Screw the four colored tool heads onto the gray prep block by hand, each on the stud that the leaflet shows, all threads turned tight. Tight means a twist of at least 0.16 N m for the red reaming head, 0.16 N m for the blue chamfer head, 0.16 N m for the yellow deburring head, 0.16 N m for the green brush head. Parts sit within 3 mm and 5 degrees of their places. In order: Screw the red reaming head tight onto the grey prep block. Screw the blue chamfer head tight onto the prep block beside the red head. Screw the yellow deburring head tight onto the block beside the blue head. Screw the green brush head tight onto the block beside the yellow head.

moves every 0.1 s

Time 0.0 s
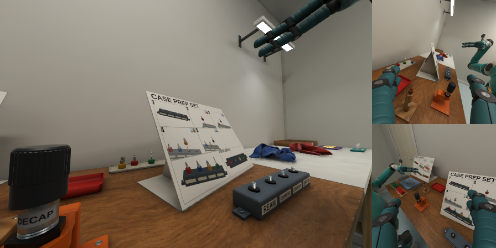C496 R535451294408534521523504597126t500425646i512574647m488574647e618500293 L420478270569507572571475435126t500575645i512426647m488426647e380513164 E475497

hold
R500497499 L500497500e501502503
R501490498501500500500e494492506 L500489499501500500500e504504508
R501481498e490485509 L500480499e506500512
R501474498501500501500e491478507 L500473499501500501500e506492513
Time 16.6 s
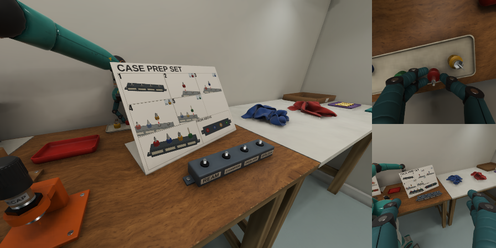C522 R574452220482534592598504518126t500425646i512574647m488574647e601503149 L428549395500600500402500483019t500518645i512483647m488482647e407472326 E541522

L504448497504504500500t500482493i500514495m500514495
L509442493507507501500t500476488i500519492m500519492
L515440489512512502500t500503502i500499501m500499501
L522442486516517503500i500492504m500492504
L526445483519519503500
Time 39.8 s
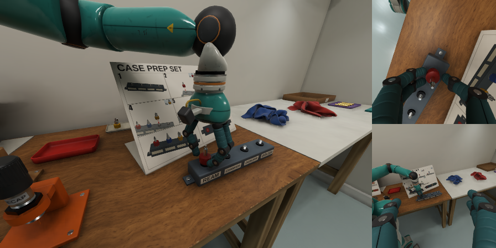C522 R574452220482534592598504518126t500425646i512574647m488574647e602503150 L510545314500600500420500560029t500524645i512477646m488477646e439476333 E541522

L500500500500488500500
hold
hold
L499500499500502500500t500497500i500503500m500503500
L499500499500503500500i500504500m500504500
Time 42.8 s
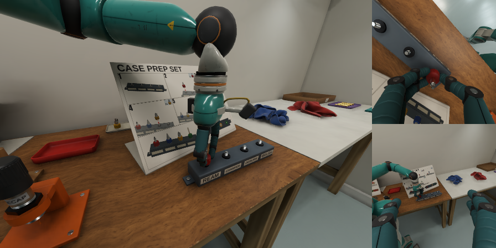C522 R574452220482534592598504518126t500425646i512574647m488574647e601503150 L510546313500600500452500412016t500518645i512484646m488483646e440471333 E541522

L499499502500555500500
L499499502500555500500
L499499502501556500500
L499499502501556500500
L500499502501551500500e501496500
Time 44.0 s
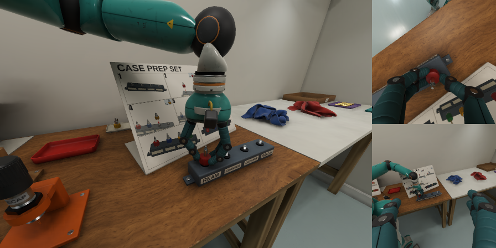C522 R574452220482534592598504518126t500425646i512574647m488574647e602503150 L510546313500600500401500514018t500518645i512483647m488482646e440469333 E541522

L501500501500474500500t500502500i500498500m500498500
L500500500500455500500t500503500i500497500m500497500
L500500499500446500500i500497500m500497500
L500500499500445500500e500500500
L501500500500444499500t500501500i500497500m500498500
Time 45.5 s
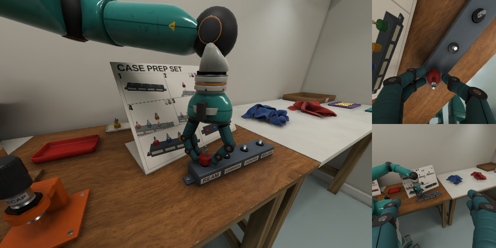C522 R574452220482534592598504518126t500425646i512574647m488574647e602503150 L510546313500600500590500457029t500524645i512477647m488477647e440472333 E541522

L500500501500444500500
L500500501500445500500
L500500500500444499500e499500500
L500500500500444499500
L500500500500445500500
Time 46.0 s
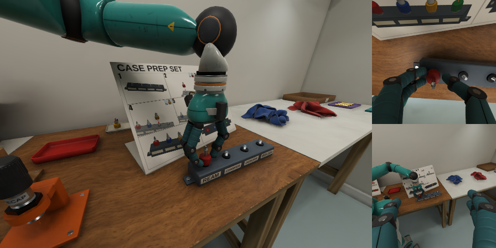C522 R574452220482534592598504518126t500425646i512574647m488574647e602503150 L510546314500600500583500556030t500524646i512477647m488477647e440473333 E541522

L499500500499445500500
L500500501499444500500
L499500501500444500500e499500500
L499500500500445500500
L500500500500444500500
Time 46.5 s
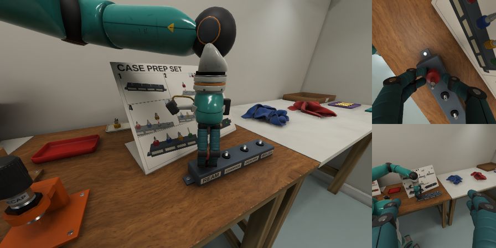C522 R574452220482534592598504518126t500425646i512574647m488574647e602503150 L510546314500600500495500600030t500524646i512477647m488477647e439474333 E541522

L500500500500444500500
L500500500500444500500
L500500499500448499500e499500500
L500500500500467499500
L499499500500488500500
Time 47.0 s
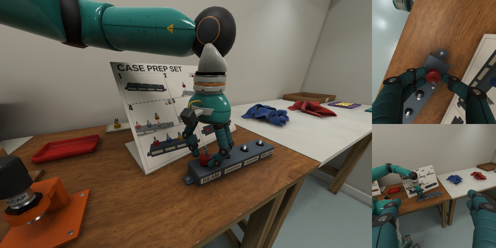C522 R574452220482534592598504518126t500425646i512574647m488574647e602503150 L510546314500600500418500558030t500524646i512477647m488477647e439475333 E541522

L500500500
hold
Lt500495500i500504500m500504500
L500500500500501500500t500494500i500505500m500505500
L500500499500503500500t500494500i500505500m500505500
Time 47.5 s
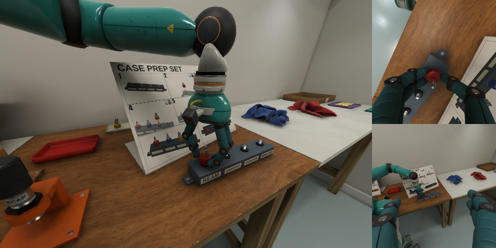C522 R574452220482534592598504518126t500425646i512574647m488574647e602503150 L510546314500600500418500557024t500521646i512480647m488480647e439475333 E541522

L500500499500504500500t500496500i500505500m500505500
L500500500500508500500t500494498i500504499m500504499
L500500500500526500500t500487495i500508497m500508497
L500500500500545500500t500485493i500510496m500509496
L500499500500554500500t500488495i500508497m500507497
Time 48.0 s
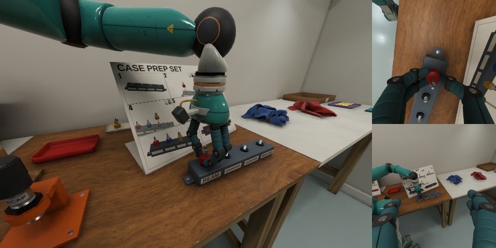C522 R574452220482534592598504518126t500425646i512574647m488574647e602503150 L510546314500600500445500584017t500517645i512483646m488483646e439475333 E541522

L500499500500555500500t500487495i500509497m500508497
L500499500500555500500m500509497
L500499500501556500500e502494500
L500499500501556500500
L500499500501555501500
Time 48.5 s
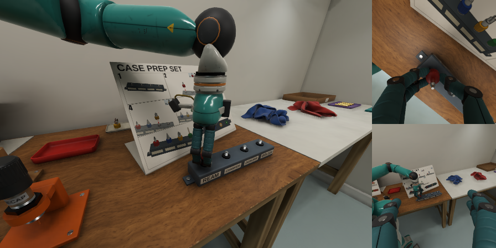C522 R574452220482534592598504518126t500425646i512574647m488574647e602503150 L510546314500600500544500590017t500517645i512483646m488483646e439474333 E541522

L499499500500555501500
L499499500500556500500
L499499500500555500500
L499499500501555500500e501494500
L499499500501556500500
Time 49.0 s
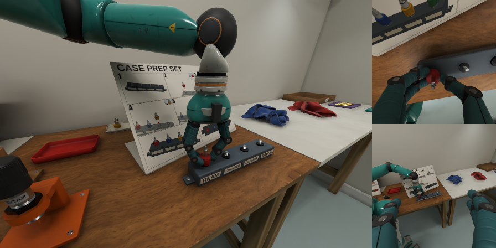C522 R574452220482534592598504518126t500425646i512574647m488574647e602503150 L511546313500600500600500509017t500518646i512484646m488484646e440473333 E541522

L499499500500556500500
L499499501500555500500
L499498501501555500500t500488496m500507498
L499498501501556500500
L499499501500555500500
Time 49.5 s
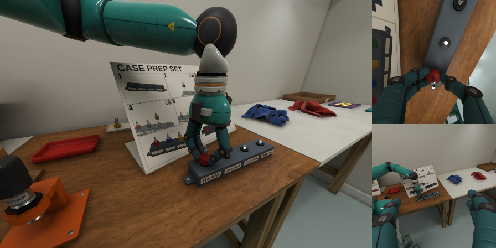C522 R574452220482534592598504518126t500425646i512574647m488574647e602503150 L510546313500600500559500419017t500518646i512484646m488484646e440472333 E541522

L499499501500556500500i500507498e500494500
L499499501501555500500t500489496m500506498
L500499501501555500500i500506498
L500499501500556500500t500490496m500505498
L500499501500556500500
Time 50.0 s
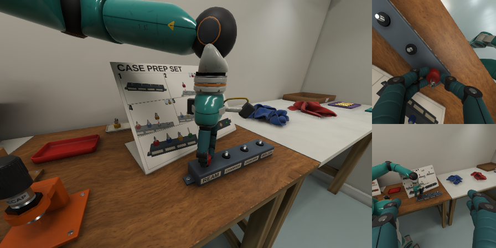C522 R574452220482534592598504518126t500425646i512574647m488574647e602503150 L510546313500600500461500408017t500518646i512483647m488484646e440470333 E541522

L500499501500555500500
L500498501501555500500t500491497e500495500
L500498501501555500500
L500499501500556500500
L500499501500552500500
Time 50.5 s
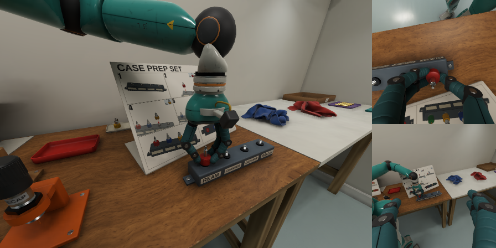C522 R574452220482534592598504518126t500425646i512574647m488574647e602503150 L510546313500600500401500486017t500518646i512483647m488484646e440469333 E541522

L500499500500533500500
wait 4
L500498500
L500497500
hold
hold
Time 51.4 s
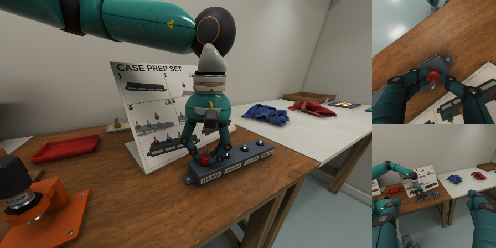C522 R574452220482534592598504518126t500425646i512574647m488574647e602503150 L510546313500600500401500515018t500518646i512483647m488483646e440469333 E541522

L500498500500498500500t500493497i500505498m500504499
L500498500500493500500t500498499i500502499m500501499
L500498500500474500500t500501500i500499500m500499500
L500498500500455500500t500502500i500498500m500498500e500498500
L500499500500446500500t500503500i500497500m500497500
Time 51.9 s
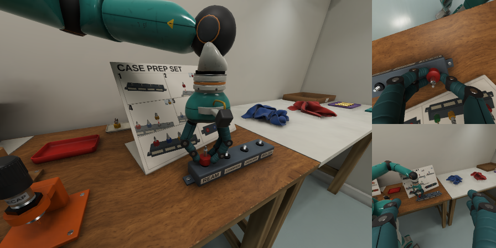C522 R574452220482534592598504518126t500425646i512574647m488574647e602503150 L510545314500600500402500478021t500520646i512482647m488482646e440469333 E541522

L500500499500445500500t500504500i500496500m500496500
L500501499500444500500t500505499i500496500
L500501500500444500500t500503499e500500500
L501500500500445499500t500501500
L501500500500445499500m500499500
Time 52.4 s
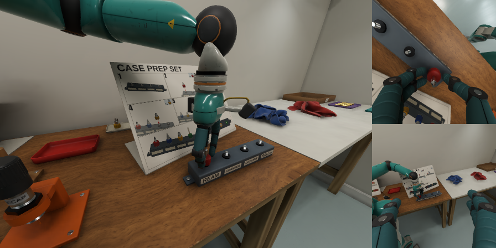C522 R574452220482534592598504518126t500425646i512574647m488574647e602503150 L510545313500600500469500405030t500525645i512477647m488478646e440470333 E541522

L500500500499444500500t500499500
L500500500499444500500
L500500500500445500500e501500500
L501500500500444500500
L501500500500444500500
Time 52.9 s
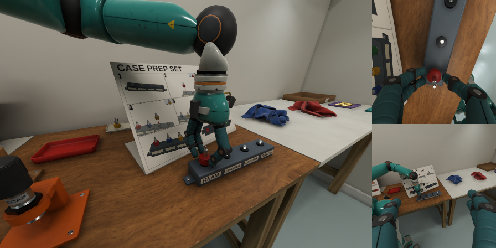C522 R574452220482534592598504518126t500425646i512574647m488574647e602503150 L510545313500600500566500424030t500524646i512477647m488477646e440471333 E541522

L500500500500444500500
L500500501500444500500
L500500501500444500500e500500500
L500500500500445500500
L500499500500444500500
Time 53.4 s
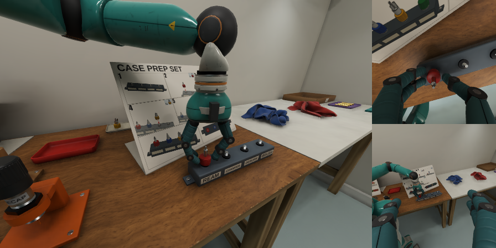C522 R574452220482534592598504518126t500425646i512574647m488574647e602503150 L510545314500600500598500518030t500524646i512477647m488477646e440472333 E541522

L500500500500444500500
L500500501500445499500
L499500501500444499500e499500500
L499500500500444500500
L500500500499444500500
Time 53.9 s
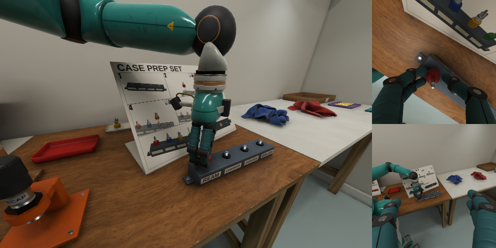C522 R574452220482534592598504518126t500425646i512574647m488574647e602503150 L510545314500600500535500594030t500524646i512477647m488477646e439473333 E541522

L500500500499445500500
L499500500500444500500
L499500500500444500500e500500500
L500500500500445500500
L500499500500449500500
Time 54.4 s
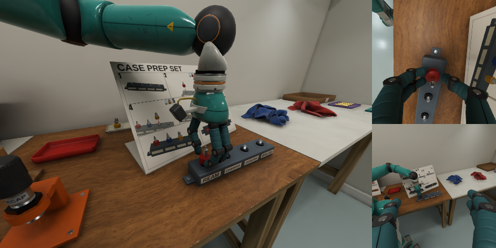C522 R574451220482534592598504518126t500425646i512574647m488574647e602502150 L510545314500600500437500578030t500524646i512477647m488477646e439475333 E541522

L500500499500467500500
hold
L500500500500498500500
hold
Lt500496500i500505500m500504500
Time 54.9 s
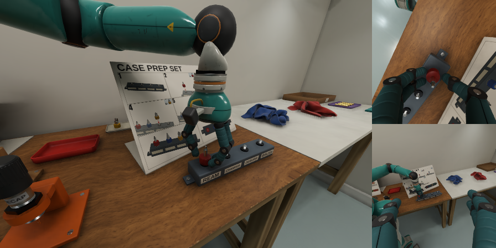C522 R574451220482534592598504518126t500425646i512574647m488574647e602502150 L510545314500600500417500556030t500524646i512477647m488477646e439475333 E541522

L500500500500501500500t500495500i500506500m500505500
L500500500500503500500t500495500i500506500
L500500500500504500500t500495500i500505500m500505500
L500500500500508500500t500496498i500504498m500503499
L500500500500526500500t500490496i500509496m500507497
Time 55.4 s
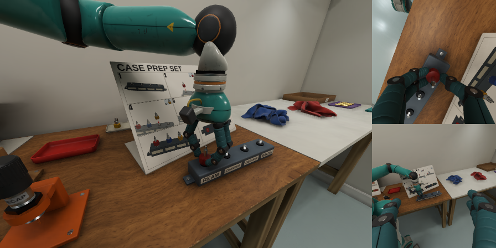C522 R574451220482534592598504518126t500425646i512574647m488574647e602502150 L510545314500600500425500566019t500519645i512482647m488482646e439475333 E541522

L500500500500545500500t500486494i500511495m500510496
L500499500500554500500t500488495i500510496m500509497e500494500
L500499500500555500500t500486495i500511497m500510497
L500499500500555500500
L500499500500556500500
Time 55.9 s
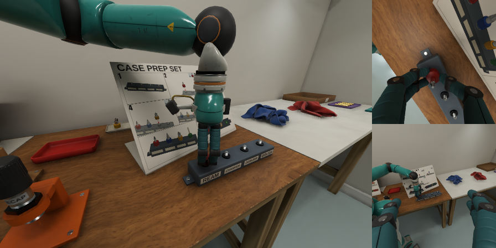C522 R574452220482534592598504518126t500425646i512574647m488574647e602503150 L510545314500600500514500599017t500518645i512483647m488483646e439474333 E541522

L500500500501556500500t500486494i500512496
L500500500501555500500t500485493i500512495m500511496
L500499500500555500500t500484493i500513495m500512496e501494500
L499499500500555500500
L499499500501555500500
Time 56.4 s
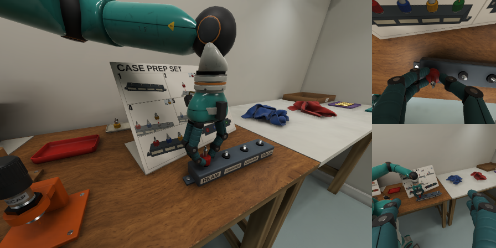C522 R574452220482534592598504518126t500425646i512574647m488574647e602503150 L510545314500600500592500540017t500518645i512484646m488484646e439472333 E541522

L499499500501556500500
L499499500501556501500
L499499500500555501500
L499499500500555500500t500485494i500511496m500510496e500495500
L499499500500556500500
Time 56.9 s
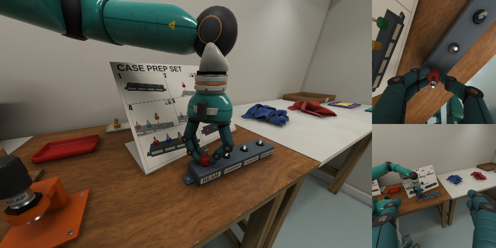C522 R574452220482534592598504518126t500425646i512574647m488574647e602503150 L510545313500600500581500441017t500518645i512484646m488484646e440472333 E541522

L499499501501556500500
L499499501500556500500
L499499501500555500500
L499499501500555500500
L499499501501555500500e500495500
